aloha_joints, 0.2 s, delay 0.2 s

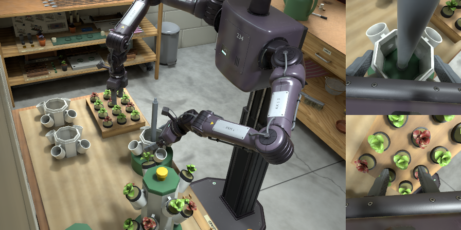R joints 98 54 -125 95 -61 2 -4, 476 -321 139, 0 0 -100, -72 -69 0, 53. L joints 60 47 -101 117 -13 -36 -103, 439 0 146, 49 -51 -71, -72 -70 0, 110. Torso joints 844. Base. Camera 926 983 1138, -39 -68 -62, -89 44 8
[1.046, 0.817, -1.768, 2.043, -0.221, -0.629, -1.803, 1.00, 1.711, 0.942, -2.179, 1.651, -1.066, 0.038, -0.072, 0.48, 0.844, 0.000, 0.000, 0.000]

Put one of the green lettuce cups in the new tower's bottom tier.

[1.089, 0.912, -1.729, 2.174, -0.325, -0.653, -1.725, 1.00, 1.638, 0.909, -2.184, 1.592, -1.004, 0.024, -0.088, 0.48, 0.844, 0.000, 0.000, 0.000]
